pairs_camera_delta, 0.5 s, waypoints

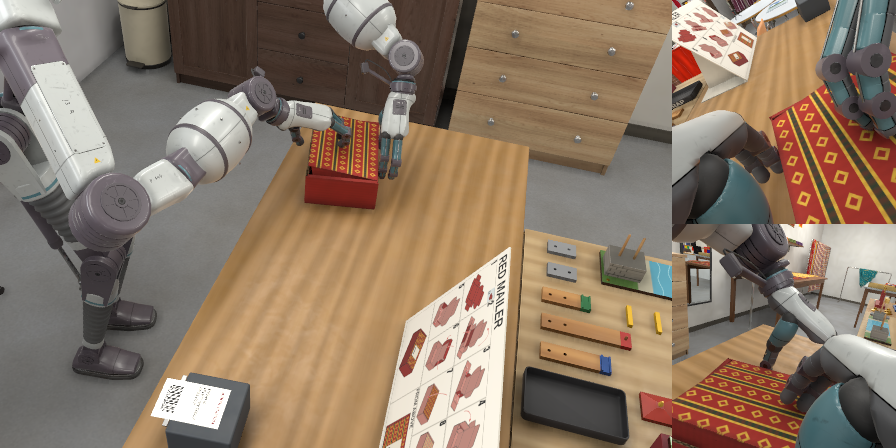R -41 -214 1644, 14 40 91, 99 -6 -12, 83, tips 22 7 153, 30 108 155, 6 112 154. L 124 -170 1683, -14 74 66, -2 -67 74, 103, tips 21 4 153, 30 -119 155, 5 -119 154. Base. Camera 1050, 8 -74 -66

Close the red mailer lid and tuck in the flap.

R: position x=-4 y=+9 z=+8 rotation rx=+0.2 ry=-4.3 rz=+4.7 grip=-4 thumb thumb_x=+0 thumb_y=+1 thumb_z=+0 index index_x=+0 index_y=+0 index_z=+0 middle middle_x=+0 middle_y=-8 middle_z=+0 | L: position x=+0 y=+0 z=+0 rotation rx=+0.0 ry=+0.0 rz=-0.1 grip=+1 thumb thumb_x=+0 thumb_y=-1 thumb_z=+0 index index_x=+0 index_y=+0 index_z=+0 middle middle_x=+0 middle_y=+0 middle_z=+0 | base forward=+0 left=+0 turn_left=+0.0
